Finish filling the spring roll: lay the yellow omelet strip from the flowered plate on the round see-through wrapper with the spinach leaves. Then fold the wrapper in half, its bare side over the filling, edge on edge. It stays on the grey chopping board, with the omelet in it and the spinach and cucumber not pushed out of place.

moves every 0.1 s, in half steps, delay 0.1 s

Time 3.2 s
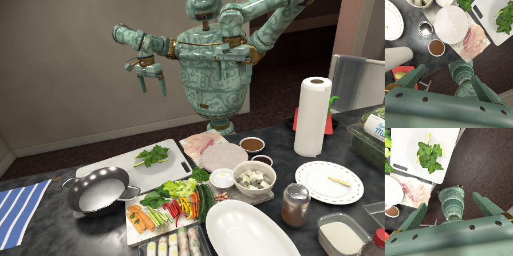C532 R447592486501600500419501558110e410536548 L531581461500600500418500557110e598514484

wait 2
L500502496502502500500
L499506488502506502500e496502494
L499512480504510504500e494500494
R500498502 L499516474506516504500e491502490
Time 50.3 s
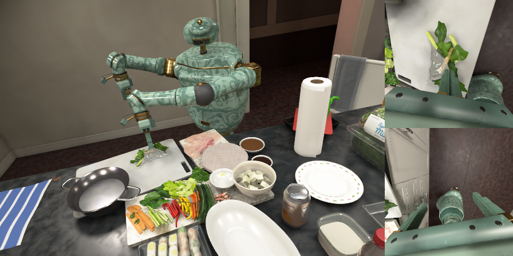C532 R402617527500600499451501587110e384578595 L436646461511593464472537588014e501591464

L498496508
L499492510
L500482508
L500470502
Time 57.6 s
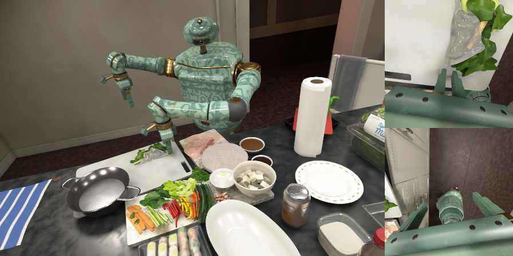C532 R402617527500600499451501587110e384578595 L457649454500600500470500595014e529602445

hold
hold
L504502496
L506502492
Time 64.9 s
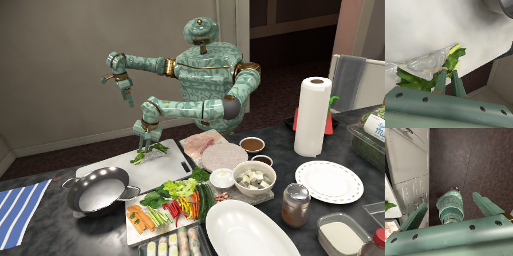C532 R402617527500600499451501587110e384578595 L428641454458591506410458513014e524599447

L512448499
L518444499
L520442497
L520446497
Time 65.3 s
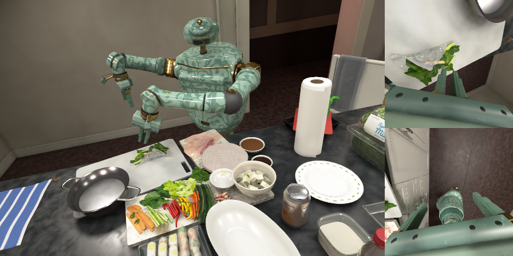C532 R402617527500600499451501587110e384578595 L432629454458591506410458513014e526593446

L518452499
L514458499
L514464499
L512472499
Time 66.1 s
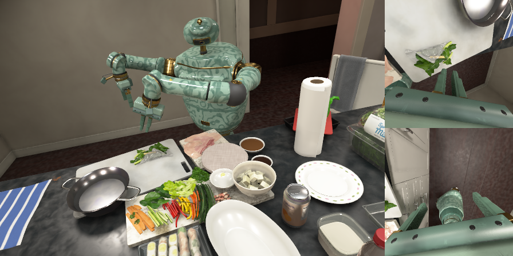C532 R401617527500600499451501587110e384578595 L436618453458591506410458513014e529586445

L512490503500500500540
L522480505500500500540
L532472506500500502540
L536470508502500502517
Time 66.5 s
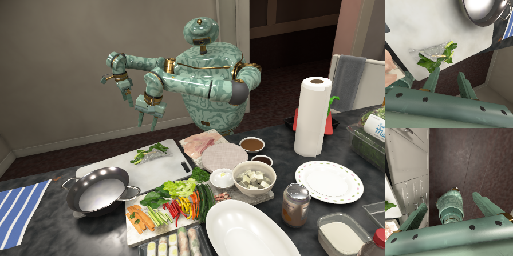C532 R401617527500600499451501587110e384578595 L440614454458591506410458513054e533584444

L534470506
L530474504500500498500
L524478505
L520484505
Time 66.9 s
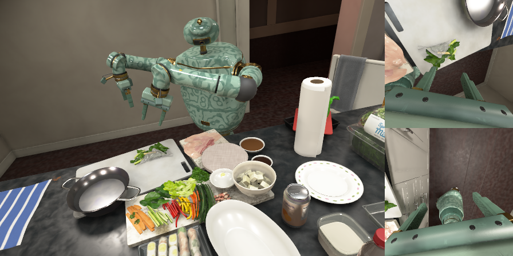C532 R401617527500600499451501587110e384578595 L447609455458591506410458512060e538581443

L512490503
hold
hold
hold
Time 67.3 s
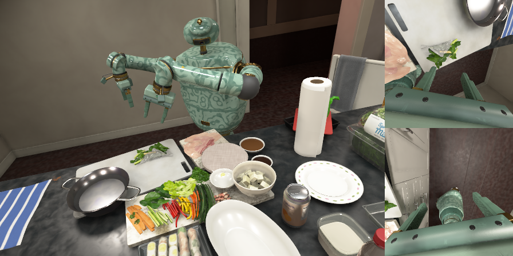C532 R401617527500600499451501587110e384578595 L448608455458591506410458512060e540580443

hold
hold
hold
hold
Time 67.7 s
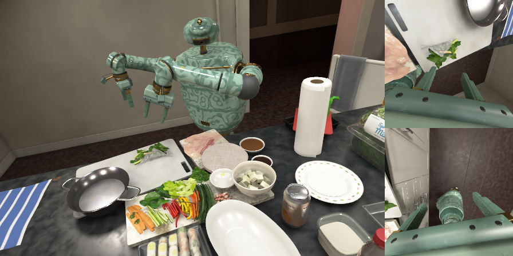C532 R402617527500600499451501587110e384578595 L448608455458591506410458512060e540580443

hold
hold
hold
hold
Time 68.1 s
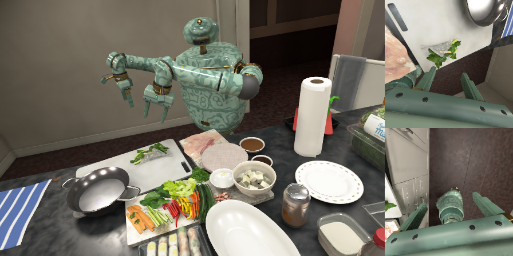C532 R402617527500600499451501587110e384578595 L448608455458591506410458512060e540580443

done
